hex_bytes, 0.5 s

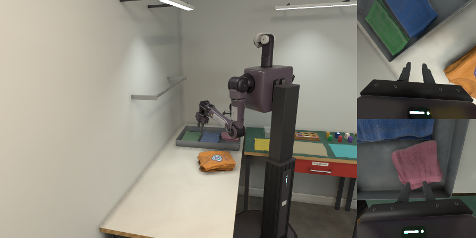R 464 817 2185, 0 100 0, 21 0 98, 33. L 145 701 1933, -17 95 26, 52 31 -80, 30. Base. Camera 1713, -1 31 95, 100 4 0

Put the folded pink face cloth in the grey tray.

7A25A39357F87FD4E5C5F800800800800800800BB0800800800
